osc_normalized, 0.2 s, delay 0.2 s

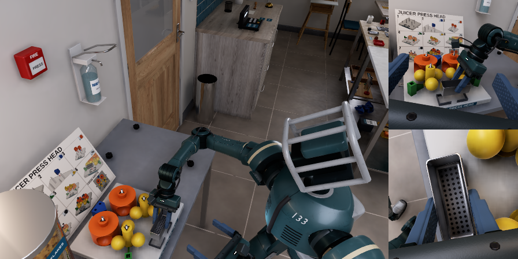R 476 -221 101, 25 30 -92, 76 -65 0, 39. L 400 -3 301, 48 -87 -7, -87 -48 -7, 110. Base. Camera 630 425 1078, -30 -72 -62, -93 36 4

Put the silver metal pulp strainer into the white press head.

[0.001, 0.002, -0.005, 0.000, 0.000, 0.000, 0.46, 0.000, 0.000, 0.000, 0.000, 0.000, 0.000, -1.00, 0.000, 0.000, 0.000]
